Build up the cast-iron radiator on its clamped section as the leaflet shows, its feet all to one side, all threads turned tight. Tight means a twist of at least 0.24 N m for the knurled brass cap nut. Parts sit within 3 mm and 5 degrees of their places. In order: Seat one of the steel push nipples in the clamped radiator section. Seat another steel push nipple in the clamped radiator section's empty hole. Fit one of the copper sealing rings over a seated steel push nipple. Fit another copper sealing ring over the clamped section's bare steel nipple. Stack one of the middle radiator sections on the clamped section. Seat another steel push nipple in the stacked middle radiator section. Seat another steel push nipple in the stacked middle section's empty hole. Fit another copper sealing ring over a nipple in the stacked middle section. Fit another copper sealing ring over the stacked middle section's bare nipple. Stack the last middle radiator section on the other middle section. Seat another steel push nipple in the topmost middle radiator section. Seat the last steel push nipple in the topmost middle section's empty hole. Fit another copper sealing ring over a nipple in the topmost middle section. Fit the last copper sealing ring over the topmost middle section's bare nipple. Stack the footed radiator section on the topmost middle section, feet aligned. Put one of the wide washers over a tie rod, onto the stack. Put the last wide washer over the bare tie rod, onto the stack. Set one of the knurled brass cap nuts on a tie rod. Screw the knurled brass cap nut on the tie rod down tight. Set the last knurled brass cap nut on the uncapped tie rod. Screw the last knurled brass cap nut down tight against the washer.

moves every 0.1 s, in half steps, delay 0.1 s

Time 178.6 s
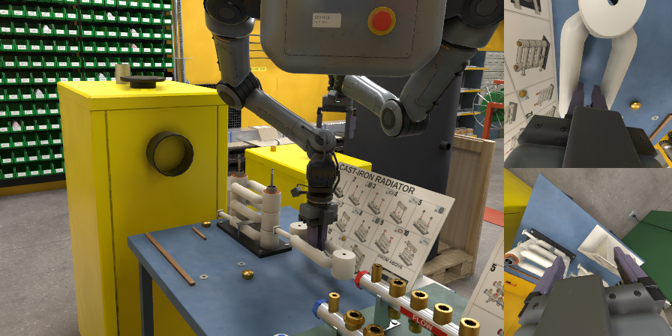C515 R571568613500600500598500482094e598539531 L549629532500600500412500453018e492526567

L503384503499500498500e506450536
L505380503499498498500e525426545
L505380503e546396554
L503380503e556374551
L498380507e551360542
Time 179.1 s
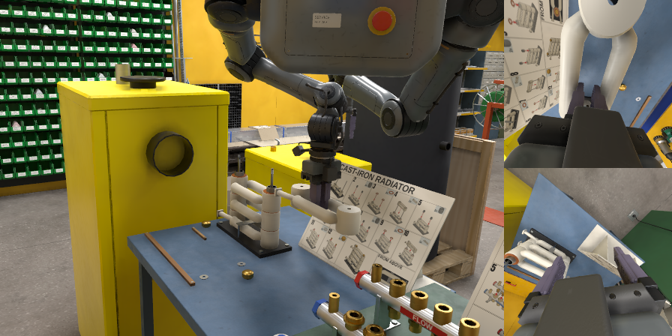C515 R571568613500600500598500482094e598539531 L549599532501600500413501451018e497508578

L493382510500500500500e538354531
L482390526e492372525
L469400544498500501500e444396516
L456422566
L448446581500500500500
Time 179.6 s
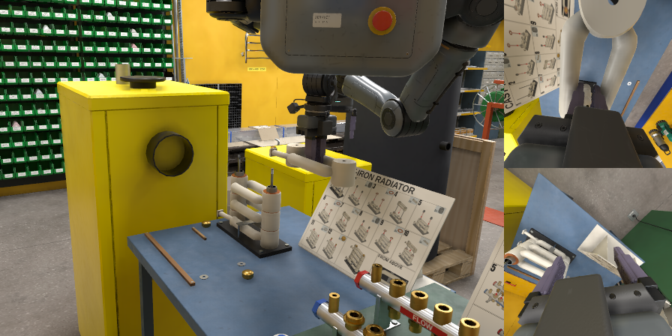C515 R571568613500600500598500482094e598539531 L544572539500600500413500450018e498475586

L442466589502498499500
L440480591
L438488592
L439490594500496500500
L439492594
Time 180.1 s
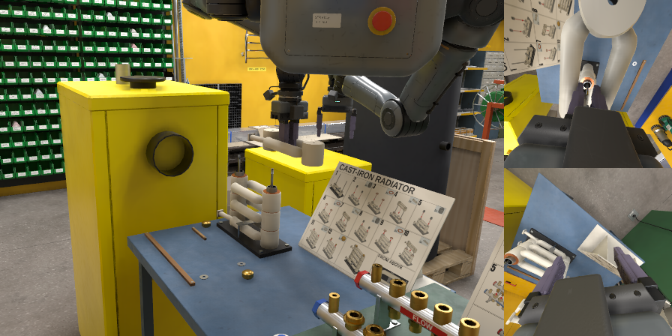C515 R571568613500600500598500482094e598539531 L527568564500600500413500450018e466467583

L439492594
L438494592
L438496592502496501500
L441500587
L449506578502496499500
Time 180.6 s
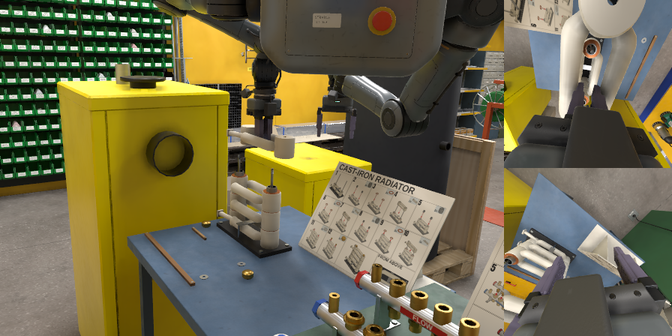C515 R571568613500600500598500482094e598539531 L510570589500600499414500449018e447466575

L469522552
L485532527
L498520509
L501498504
hold
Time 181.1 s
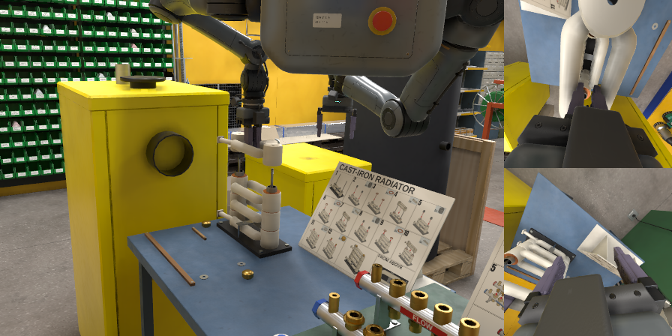C515 R571568613500600500598500482094e598539531 L504578598500600500415500448018e445470574

hold
hold
L501524504
L501556504498500499500
L502564499e520530511
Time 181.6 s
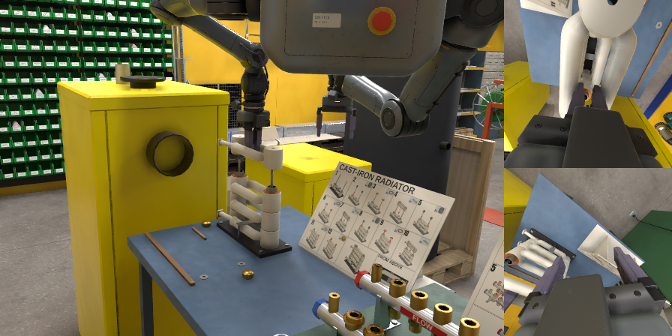C515 R571568613500600500598500482094e598539531 L504583599500600500415500448018e446472574

L501548502
L499520504
L499496502
hold
hold
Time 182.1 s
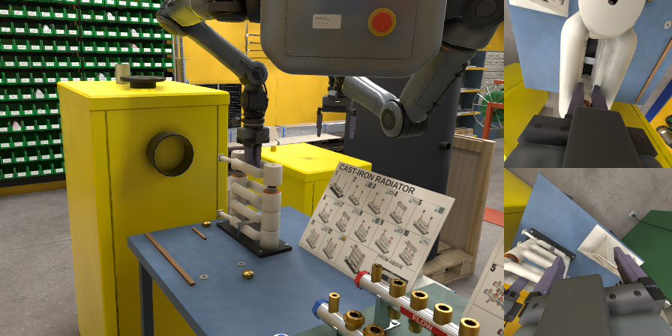C515 R571568613500600500598500482094e598539531 L504593598501600499415500448018e449478576

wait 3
L499492502
L497494505
L497498505
L499498504
L501498502
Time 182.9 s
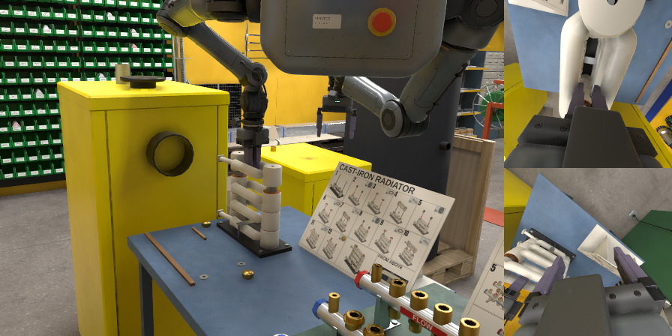C515 R571568613500600500598500482094e598539531 L504594599501600499415500448018e450479576

L501498502
L501500502
L499500502
L499500502
L499498502
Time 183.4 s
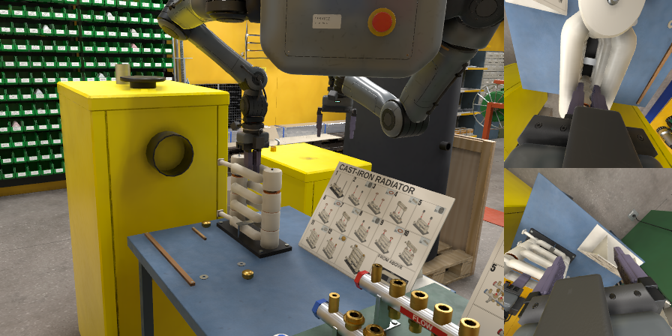C515 R571568613500600500598500482094e598539531 L504598599501600499415500448018e450481577

L501498502
L501498502
L499498502
hold
hold
L499498502500500500491
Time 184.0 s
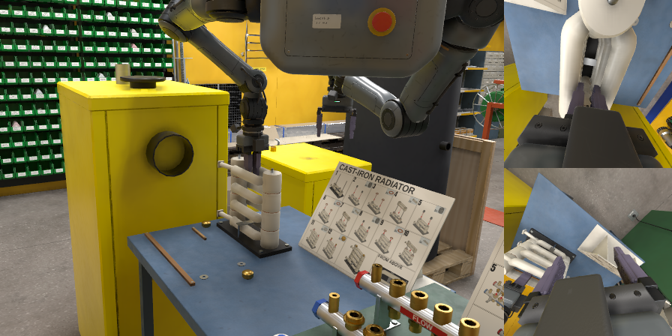C515 R571568613500600500598500482094e598539531 L504599599501600499415500448018e451482577

hold
hold
hold
hold
hold
L499502498
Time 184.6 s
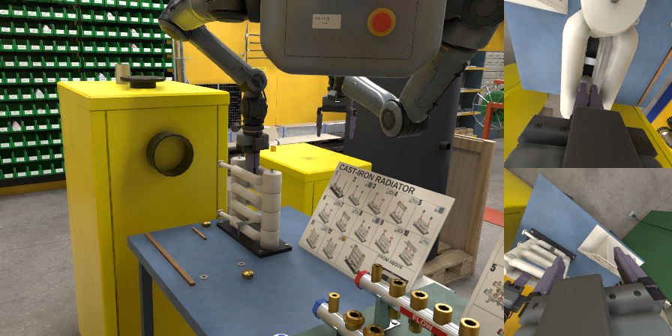C515 R571568613500600500598500482094e598539531 L504599599501600499415500448007e451482577

hold
hold
hold
L499472498
L499442496500500500533
L498436484
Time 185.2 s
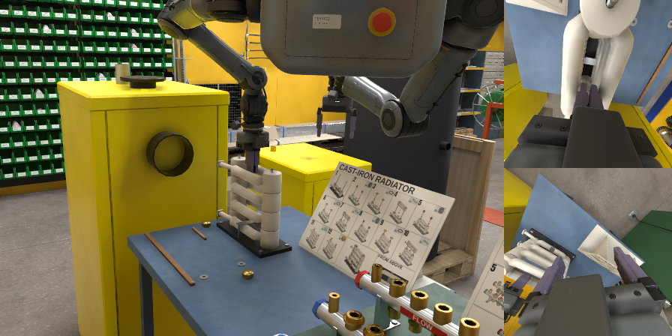C515 R571568613500600500598500482094e598539531 L504595599501600499415500448007e450481577

L496448462
L492476434e468482482
L490504411e470500481
L489520401500500500500e476514482
L489526399e471530477
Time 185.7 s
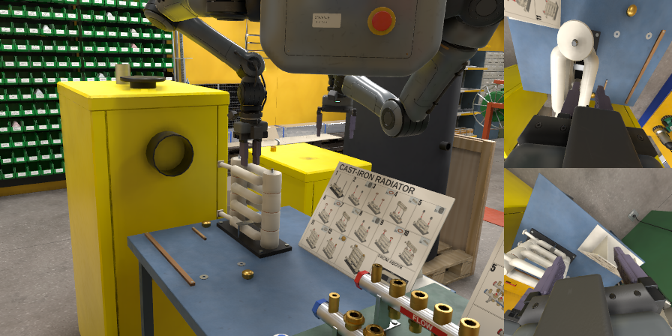C515 R571568613500600500598500482094e598539531 L502587582501600500415500448038e442475572

L488536406e470546473
L490550411
L491566424
L494578440e497566480
L494590456
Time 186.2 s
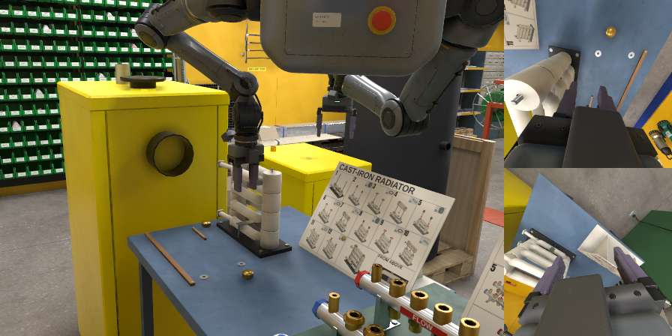C515 R571568613500600500598500482094e598539531 L499601559501600500415500448040e437487567

L495596466
L497598476502500499500
L498600478e519568480
L498598478e521568478
L497594480
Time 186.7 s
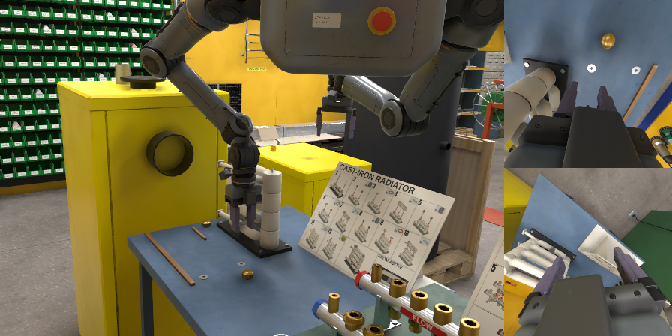C515 R571568613500600500598500482094e598539531 L498629550500600500415500448040e441506562

L499578488
L500558494
L499532498
hold
hold
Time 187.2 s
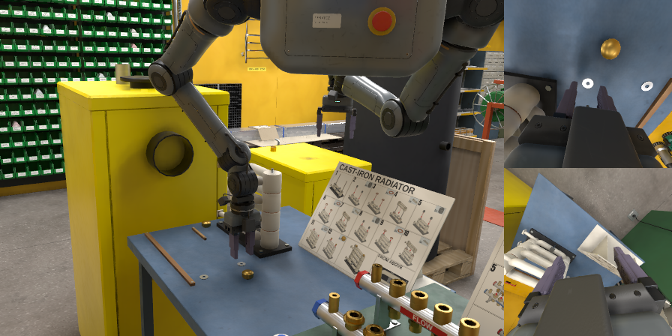C515 R571568613500600500598500482094e598539531 L498645548501600500415501448040e447518559

hold
hold
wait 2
L500518500501500502500
L500534500
L502532499
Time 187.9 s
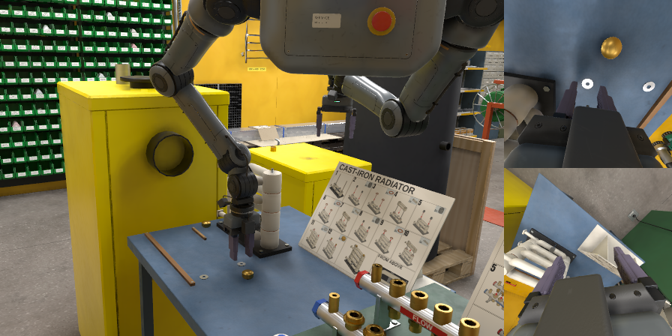C515 R571568613500600500598500482094e598539531 L498648548500600500415500448040e448519559

L500522500
L500514500
L500508500
hold
hold
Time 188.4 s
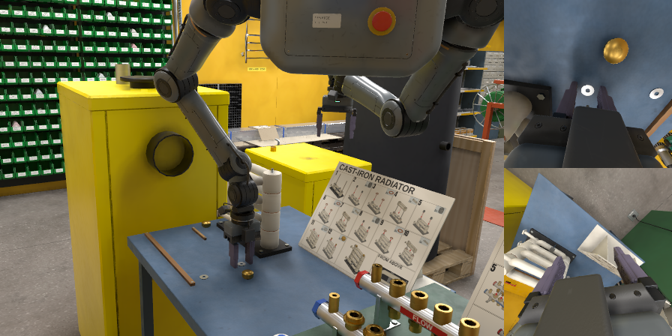C515 R571568613500600500598500482094e598539531 L498652548500600500415500448040e451522558

L500502500500500500479
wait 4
L500502500500500500500
hold
L500502500500500500496
hold
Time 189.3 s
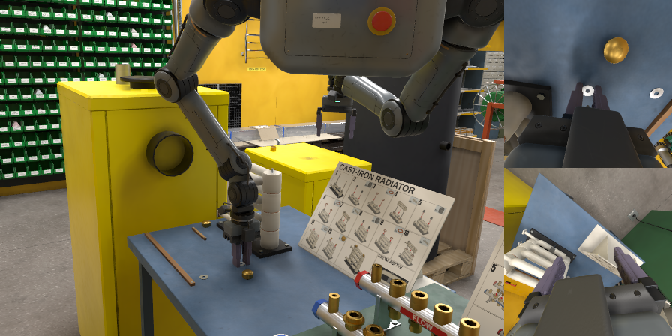C515 R571568613500600500598500482094e598539531 L498652548500600500415500448022e451522558

hold
L500472500
L502440501e474464511
L504416507e469450515
L507404510e466446513
L509400510e468446511
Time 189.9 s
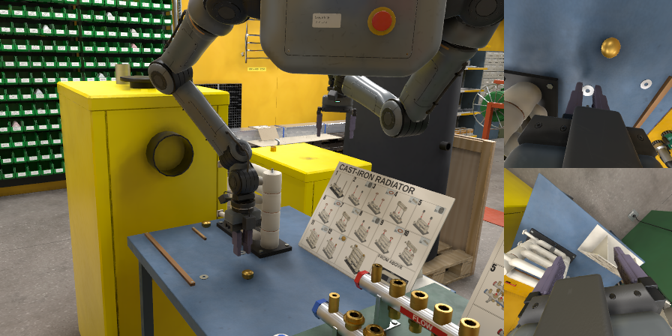C515 R571568613500600500598500482094e598539531 L498641548500600500415500448022e446515560

L509400510e472448510
L507398510e475450509
L508398512e482452509
L513400515e490452515
L518402520
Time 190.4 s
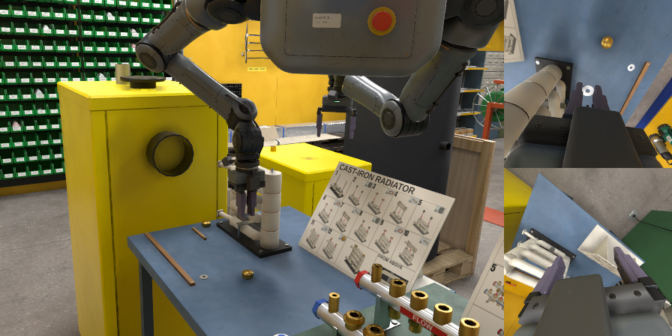C515 R571568613500600500598500482094e598539531 L500613551500600500415500448022e438501562

L525406530
L532412541
L542422553
L547430557
L550438559e554448543
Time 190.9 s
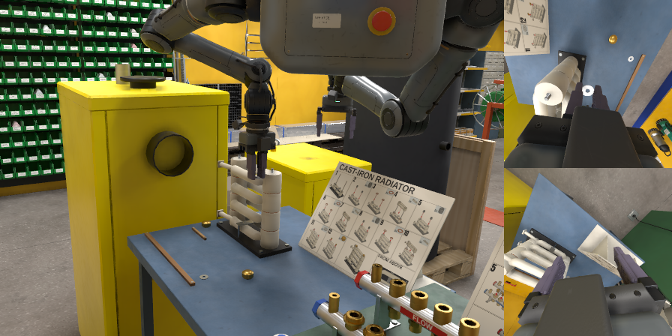C515 R571568613500600500598500482094e598539531 L508588561500600500415500448022e441489569

L546450554e549440540
L534476540500498500500
L519500524
L509508510
hold
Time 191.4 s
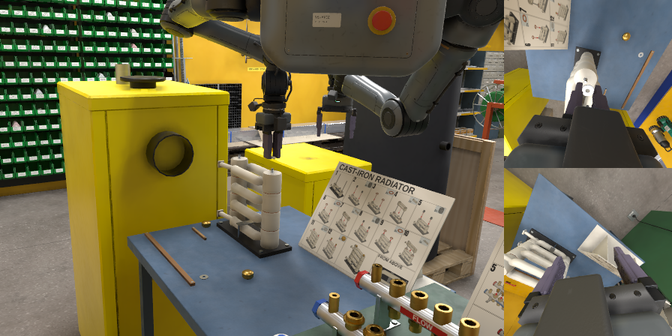C515 R571568613500600500598500482094e598539531 L518578573500600500415500447022e452480577

hold
L500500500
hold
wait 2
L500514500500502500500
L500530500
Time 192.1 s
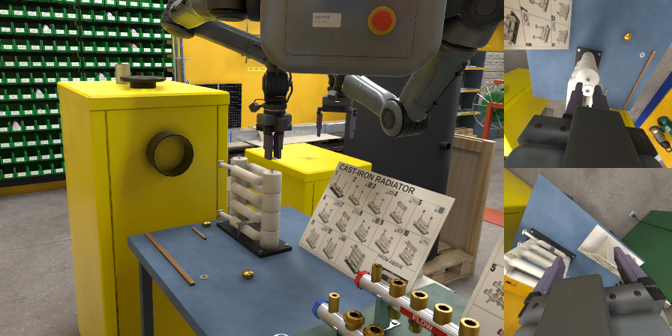C515 R571568613500600500598500482094e598539531 L519579574500600500415500447022e452480577

L500532500
L501526502
L500516500
hold
hold
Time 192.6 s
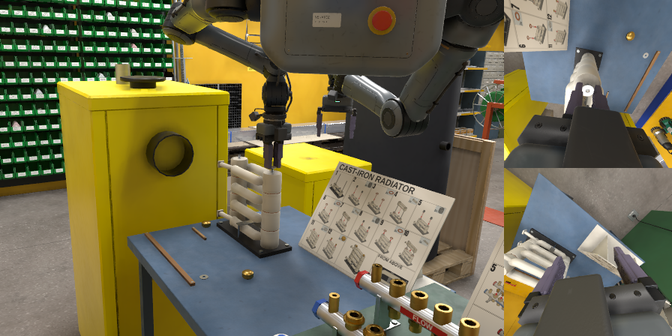C515 R571568613500600500598500482094e598539531 L519585574500600500415500448022e453484577

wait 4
L501500502
L501502502
L502504501
L500506500
L500506500
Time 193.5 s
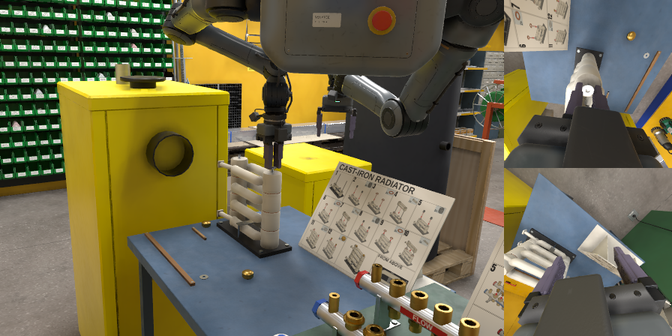C515 R571568613500600500598500482094e598539531 L519586574500600500415500448022e453485577

L500506500
L500510500
L500512500
L500510500
L500506500
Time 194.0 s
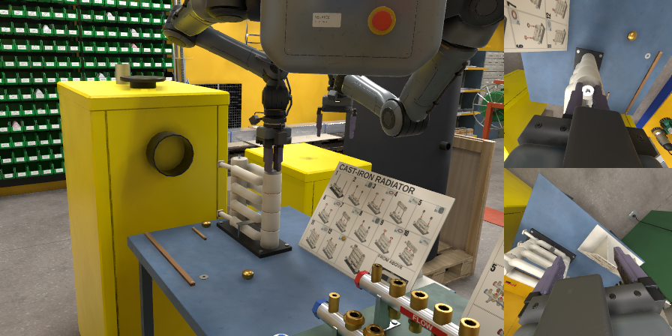C515 R571568613500600500598500482094e598539531 L519588574500600500415500448022e454486577

L500504500
hold
L500502500
hold
hold
L500500500500500500513
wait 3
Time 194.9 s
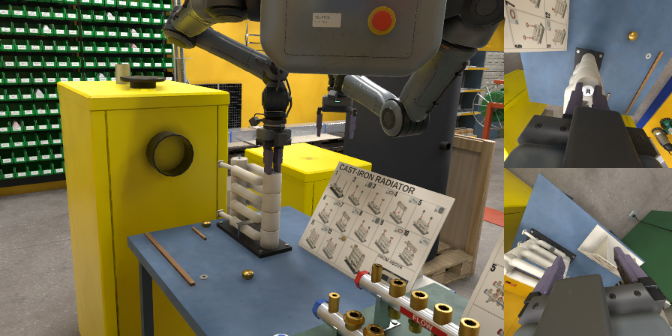C515 R571568613500600500598500482094e598539531 L519589574500600500415500448022e454487577

hold
hold
hold
hold
L489482497500496500505
L475468490500492500500
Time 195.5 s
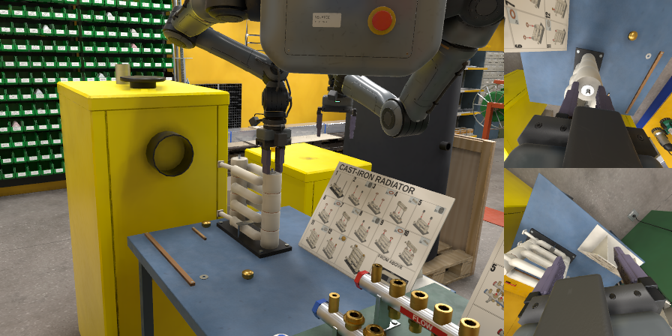C515 R571568613500600500598500482094e598539531 L519589574500600500415500447040e454487577

L457482471500482500500
L444510447500472500500
L441542436500466500500e448522461
L444562439500464500500e453530459
L447572444500462500500e457536456
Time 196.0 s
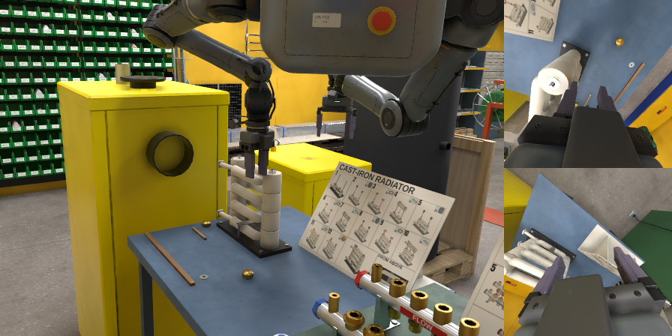C515 R571568613500600500598500482094e598539531 L505591562500600500430500429040e441487570

L447578444500462500500e460538453
L449580444500464500500
L450578446500466500500
L448578446499464498500
L448578446499464498500
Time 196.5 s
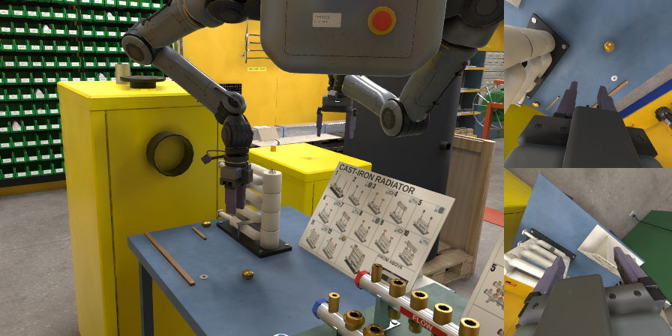C515 R571568613500600500598500482094e598539531 L491613547500600500459500409040e431497557

L448576446500464500500
L450576446502464499500e483534453
L450578446502464499500e485534454
L452576447500466500500
L467566463499476498500
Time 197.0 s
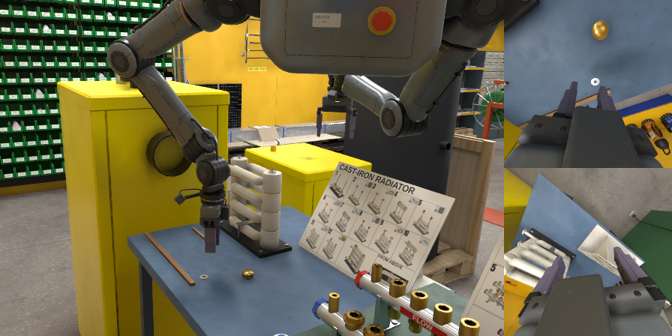C515 R571568613500600500598500482094e598539531 L476635531499600500493500400040e425506544

L482554480499486498500
L492530492
L499510498500498500500
hold
hold
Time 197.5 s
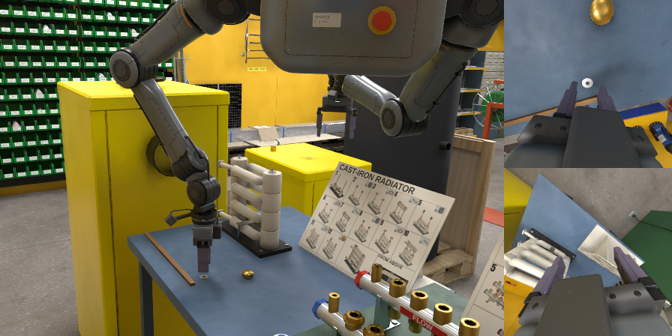C515 R571568613500600500598500482094e598539531 L473645527500600499503499400040e427513541

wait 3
L498518501502500499500
L498534501
L499532498
L500522500
L500514500
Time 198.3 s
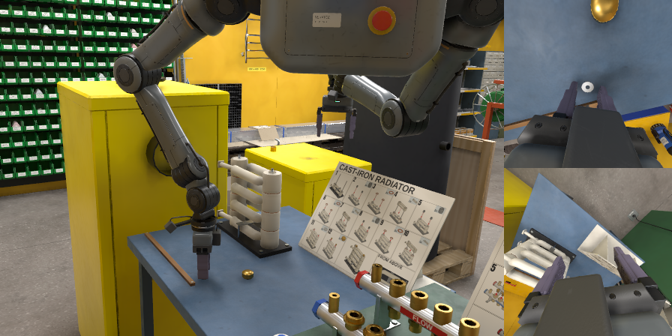C515 R571568613500600500598500482094e598539531 L473650527500600500502500400040e430516541

L500508500
L500504500
hold
L500500500500500500480
hold
hold
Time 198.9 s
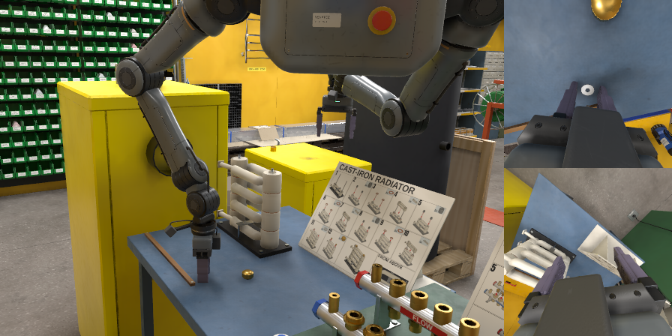C515 R571568613500600500598500482094e598539531 L473652527500600500502500400040e431518541

hold
hold
L500500500500500500494
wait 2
L502472508500496500500e490480507
L503444518500494500500
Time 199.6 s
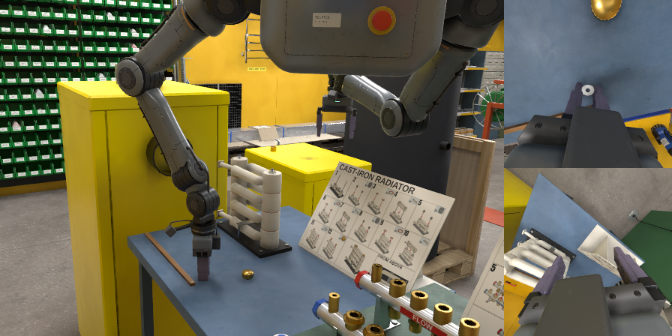C515 R571568613500600500598500482094e598539531 L473652527500600500502500400023e431518541

L507432540501486502500
L514428556500478500500
L516426566500476500500
L515428570500474500500
L515430570498472501500
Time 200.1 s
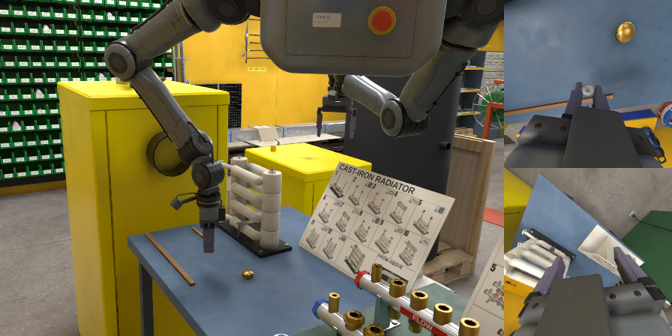C515 R571568613500600500598500482094e598539531 L475634539500600501518501402023e423506542

L515428570498474501500e495464518
L516428572500474500500e500466521
L516430574500474500500
L518432572498474501500
L518434574498472501500
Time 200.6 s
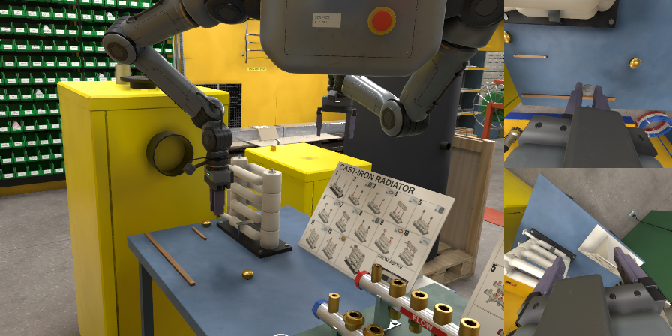C515 R571568613500600500598500482094e598539531 L480614559500600501542501409023e422496546

L518438578500472500500
L518440578500474500500
L518442580500474500500
L519444584501474502500
L521446583501474502500e530484541
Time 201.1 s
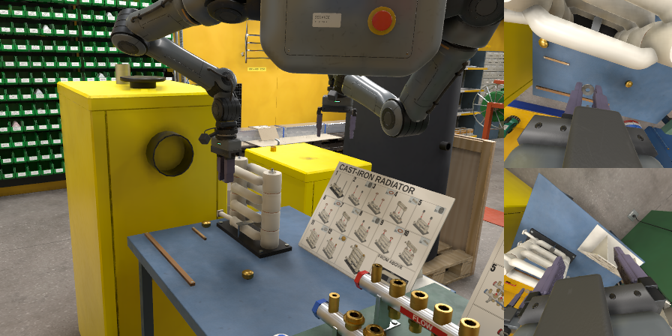C515 R571568613500600500598500482094e598539531 L484596580500600501564500423023e425491553

L520448586500474500500e533478543
L520450586500474500500
L520450586500474500500
L520454580500476500500e540478541
L516462572500478500500e540472539
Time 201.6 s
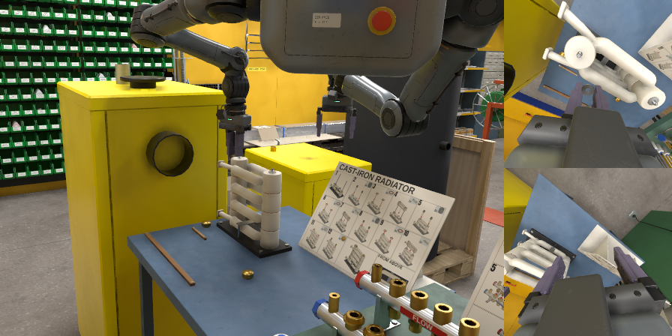C515 R571568613500600500598500482094e598539531 L490582604500600501581500442023e434487564

L511484553500484500500e533486528
L506506529500492500500
L503510512
hold
hold
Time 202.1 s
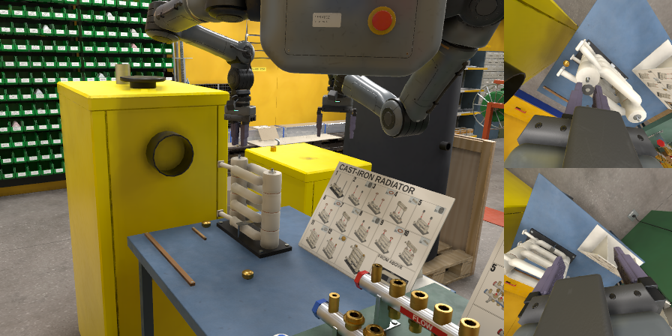C515 R571568613500600500598500482094e598539531 L493578616500600500588500452023e442484571

hold
L500502500500498500500
hold
L500500500
hold
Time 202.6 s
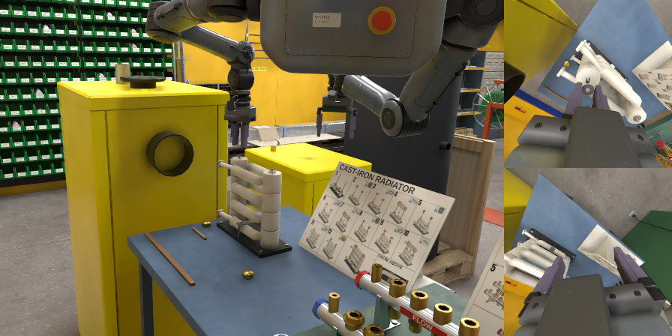C515 R571568613500600500598500482094e598539531 L493578616500600500588500453023e442484571

hold
L498514501500502500500
L498530501
L500534500
L500528500502500501500
L500514500
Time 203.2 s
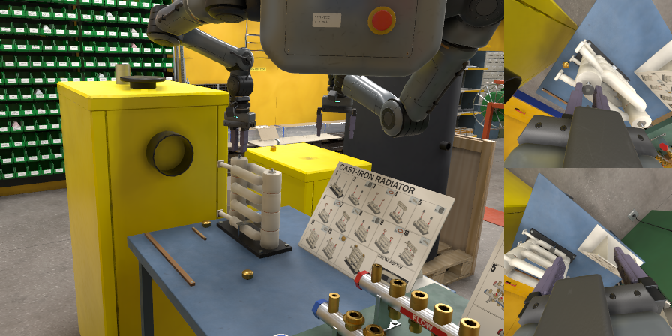C515 R571568613500600500598500482094e598539531 L493584616500600500588500452023e443486571

L500504500
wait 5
L502500499
L502502499
L502504499
L500506500
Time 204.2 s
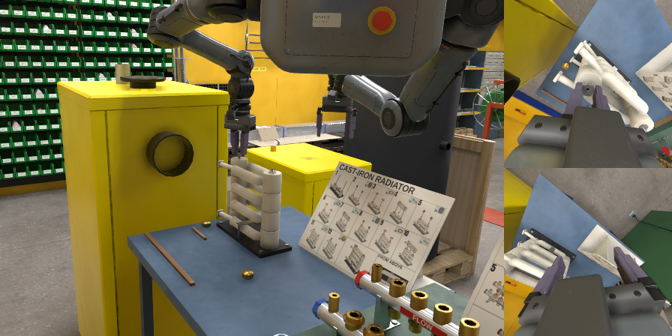C515 R571568613500600500598500482094e598539531 L493586616499600501588501452023e443487571

L500506500
L500508500
L500510500
L500510500
L500508500
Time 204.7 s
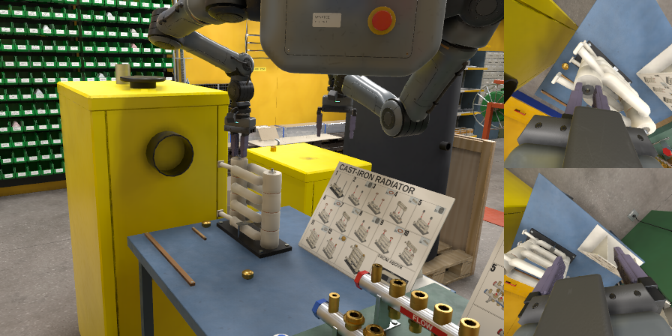C515 R571568613500600500598500482094e598539531 L493588616499600501588501452023e443488571

L500508500
hold
L500502500
hold
hold
L500502500500500500512
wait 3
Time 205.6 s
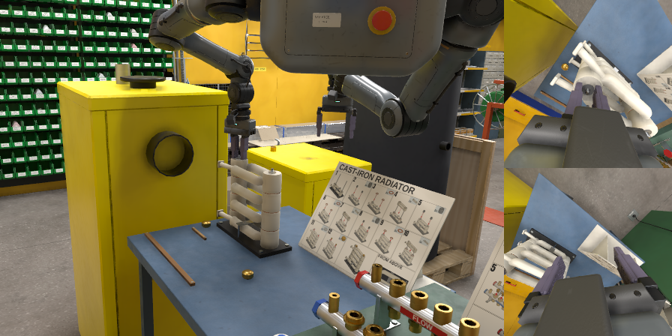C515 R571568613500600500598500482094e598539531 L493589616499600501588501452023e444489571

hold
hold
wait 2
L491486484500500500513
L480476466501498498500
L462494452503496497500
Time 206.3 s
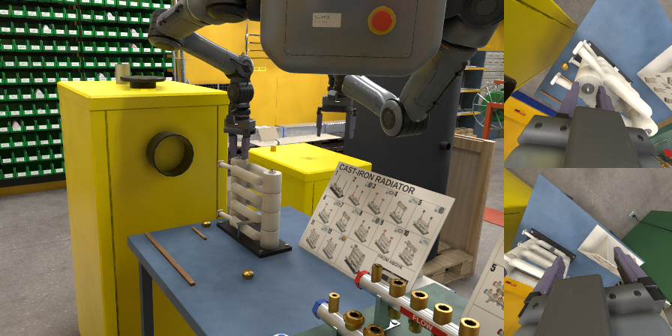C515 R571568613500600500598500482094e598539531 L492588615499600501588501452035e442489570

L451522437505494496500
L444538426505492496500e435500437
L442542425507492496500e441496436
L441548431509492495500
L442558439509490495500
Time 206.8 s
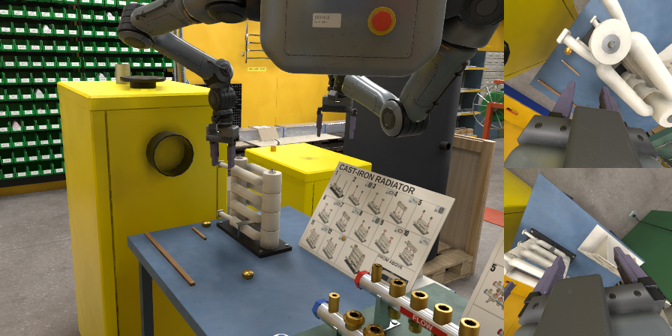C515 R571568613500600500598500482094e598539531 L479593598502600506591501458048e426488555

L448572469509488495500
L455584502511488495500
L471582539511490495500
L487578564509490495500
L498572582510490497500
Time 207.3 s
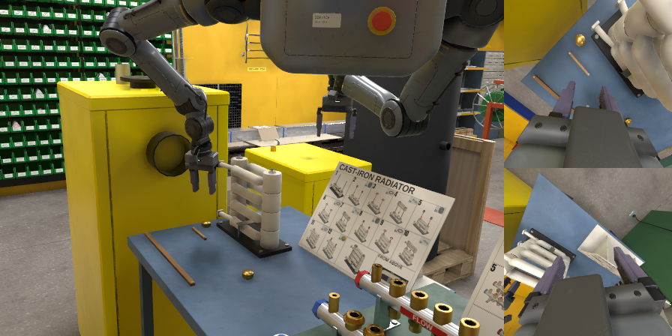C515 R571568613500600500598500482094e598539531 L466614593505599516595500467048e421493546

L501568587508492498500e557548547
L503566586508492498500e565550546
L505564584508492498500e569554539
L503560557506494498500e561550527
L503550532
